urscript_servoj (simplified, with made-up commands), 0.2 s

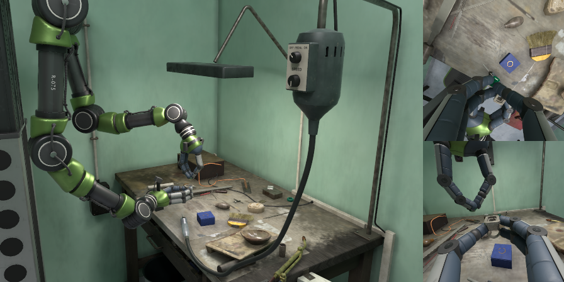R joints -11 -15 64 131 -57 -56, 460 -81 144, 98 17 6, 17 -98 -1, 16, tips 0 -16 145, 12 16 146, -12 16 146. L joints -28 6 94 19 -65 151, 491 -38 187, -1 0 -100, 57 -82 0, 0, tips 0 8 144, 12 -8 146, -12 -3 145. Torso joints 762. Base. Camera 83 -1252 645, 36 90 -25, 93 -37 1
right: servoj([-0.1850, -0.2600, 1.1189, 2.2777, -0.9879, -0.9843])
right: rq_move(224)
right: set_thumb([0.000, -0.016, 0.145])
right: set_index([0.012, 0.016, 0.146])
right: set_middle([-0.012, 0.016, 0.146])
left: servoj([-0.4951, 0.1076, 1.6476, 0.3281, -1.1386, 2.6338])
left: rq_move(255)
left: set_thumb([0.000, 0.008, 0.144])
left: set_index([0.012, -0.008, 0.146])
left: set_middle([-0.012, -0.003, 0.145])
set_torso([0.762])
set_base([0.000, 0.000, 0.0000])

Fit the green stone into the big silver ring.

right: rq_move(254)
right: set_thumb([0.000, 0.012, 0.130])
right: set_index([0.012, -0.010, 0.132])
right: set_middle([-0.012, -0.009, 0.134])
left: servoj([-0.6103, 0.1277, 1.6959, 0.1856, -1.1509, 2.8887])
left: set_thumb([0.000, 0.004, 0.143])
left: set_index([0.012, -0.004, 0.145])
set_base([0.000, 0.000, 0.0004])
